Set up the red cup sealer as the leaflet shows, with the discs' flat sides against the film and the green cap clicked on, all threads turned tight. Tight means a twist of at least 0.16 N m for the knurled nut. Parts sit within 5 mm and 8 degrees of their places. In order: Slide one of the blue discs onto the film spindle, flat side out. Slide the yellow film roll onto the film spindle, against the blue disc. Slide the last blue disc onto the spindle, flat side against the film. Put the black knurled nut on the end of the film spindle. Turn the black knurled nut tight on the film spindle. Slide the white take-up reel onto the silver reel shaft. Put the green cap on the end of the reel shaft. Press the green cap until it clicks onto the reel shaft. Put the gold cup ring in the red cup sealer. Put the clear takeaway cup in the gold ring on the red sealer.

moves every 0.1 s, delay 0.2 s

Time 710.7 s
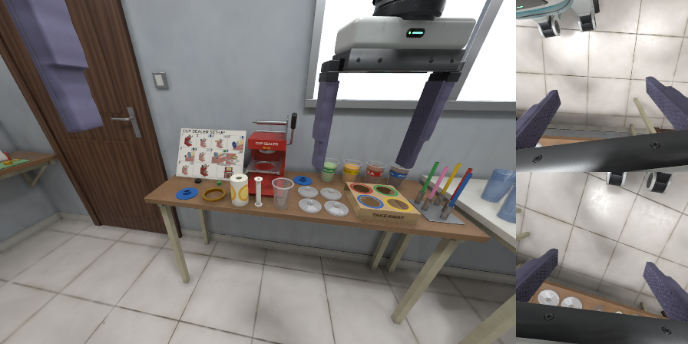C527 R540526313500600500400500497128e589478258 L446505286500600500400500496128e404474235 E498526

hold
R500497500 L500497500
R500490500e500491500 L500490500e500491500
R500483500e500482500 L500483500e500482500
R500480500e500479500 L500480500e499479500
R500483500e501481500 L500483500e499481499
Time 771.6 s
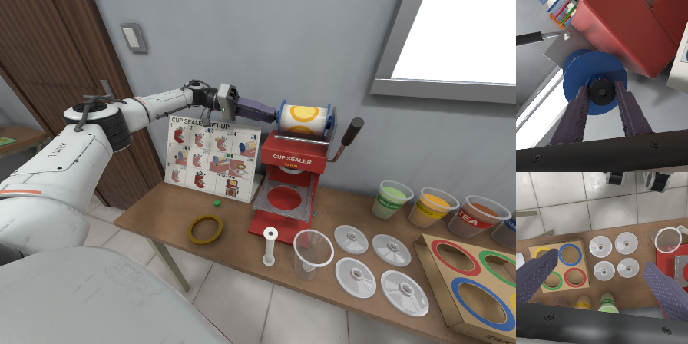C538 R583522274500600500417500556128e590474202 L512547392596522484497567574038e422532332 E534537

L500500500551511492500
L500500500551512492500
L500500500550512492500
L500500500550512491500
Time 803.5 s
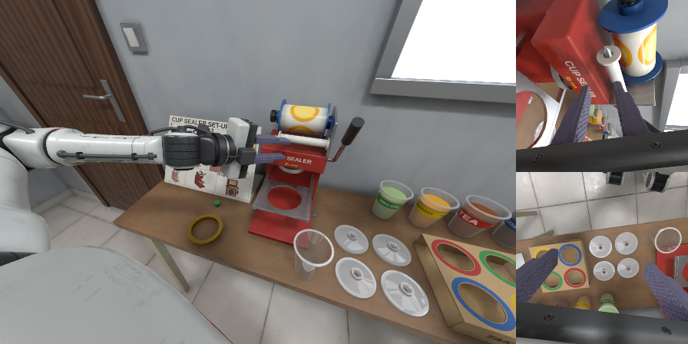C538 R583522274500600500417500556128e590474202 L516560355577535553530406517034e389534311 E534537

L474533501499503518516
L471534504499502519500
L469533506499502519500
L467533509500501518500
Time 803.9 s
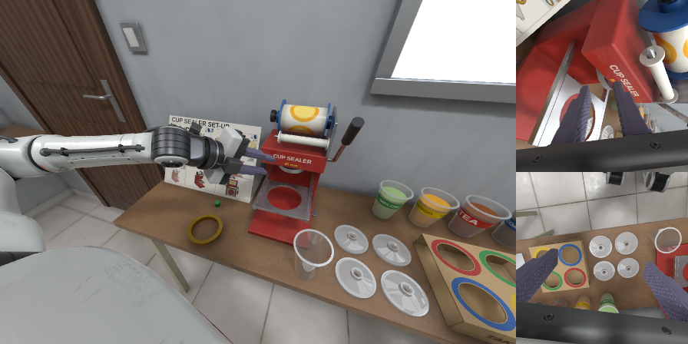C538 R583522274500600500417500556128e590474202 L502576356564558550558421517034e386537307 E534537

L465532510500501518500
L464531511500500518500
L464530511500500518500
L465529511500499519500
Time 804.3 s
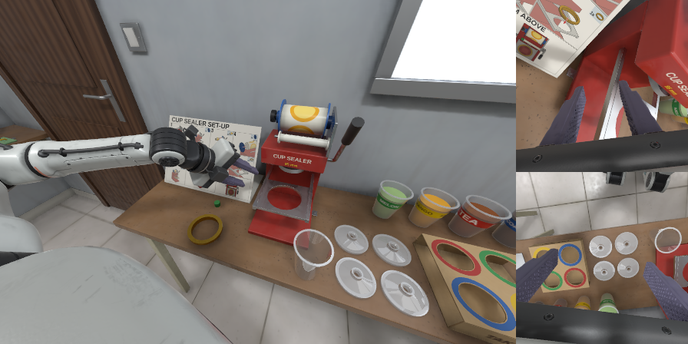C538 R583522274500600500417500556128e590474202 L489588360549572549576437516050e384539304 E534537

L467528510500499519500
L469528509500499518500
L471528508500498518500
L473527507500498518500
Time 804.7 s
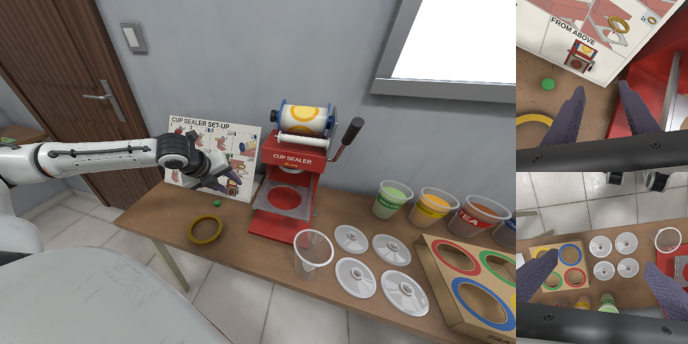C538 R583522274500600500417500556128e590474202 L474601364527583549590460517050e385538306 E534537

L475527506500498518500
L477526506500498518500
L481524505499498516500
L488518504499499512500
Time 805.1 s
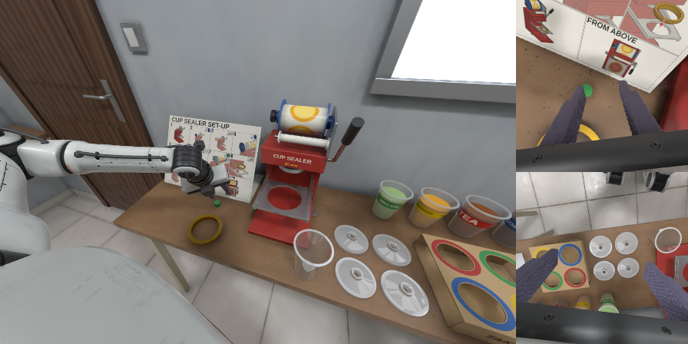C538 R583522274500600500417500556128e590474202 L461615367499587549597490520050e391536313 E534537

L494511502500500508500
L498505501500500504500
hold
hold
